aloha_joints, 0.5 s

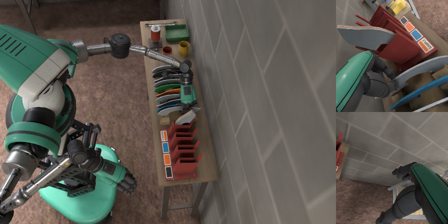R joints 32 108 9 126 99 -84 47, 369 -332 1249, 0 0 -100, 98 -21 0, 96, tips 15 -12 123, 21 106 124, 4 106 125, -13 107 122, -28 104 102. L joints 78 34 -75 54 -71 69 111, 609 183 936, 2 1 -100, -19 98 0, 0, tips 15 -39 124, 16 -54 125, 6 -44 68, -10 -40 60, -21 -39 54. Torso joints 301. Base. Camera 524 -739 2384, 0 52 -85, 100 5 4
[1.358, 0.598, -1.308, 0.939, -1.233, 1.210, 1.941, 0.00, 0.015, -0.039, 0.124, 0.016, -0.054, 0.125, 0.006, -0.044, 0.068, -0.010, -0.040, 0.060, -0.021, -0.039, 0.054, 0.563, 1.888, 0.155, 2.192, 1.731, -1.469, 0.828, 1.00, 0.015, -0.012, 0.123, 0.021, 0.106, 0.124, 0.004, 0.106, 0.125, -0.013, 0.107, 0.122, -0.028, 0.104, 0.102, 0.301, 0.000, 0.000, 0.000]

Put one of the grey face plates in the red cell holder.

[1.277, 0.985, -1.113, 1.574, -1.080, 1.023, 1.893, 0.00, 0.016, -0.049, 0.121, 0.018, -0.045, 0.122, 0.006, -0.044, 0.064, -0.010, -0.041, 0.057, -0.021, -0.040, 0.052, 0.564, 1.887, 0.154, 2.192, 1.730, -1.470, 0.827, 1.00, 0.015, -0.012, 0.123, 0.021, 0.106, 0.124, 0.004, 0.106, 0.125, -0.013, 0.107, 0.122, -0.028, 0.104, 0.102, 0.301, 0.000, 0.000, 0.000]
